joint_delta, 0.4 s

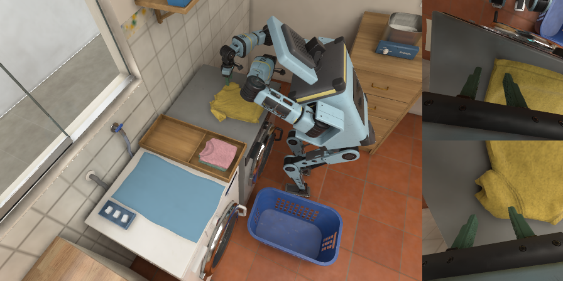R joints 128 25 -91 79 -85 93 -123, 594 -136 893, 0 -1 -100, 6 100 -1, 56. L joints 144 -5 -100 102 109 -74 98, 354 -105 889, 0 -1 -100, 7 100 -1, 40. Torso joints 321. Base. Camera 244 1070 2023, 24 -53 -82, -95 -28 -10

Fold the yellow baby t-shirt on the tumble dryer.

R489499496501492490501494 L492502492507489508504494 B500500500
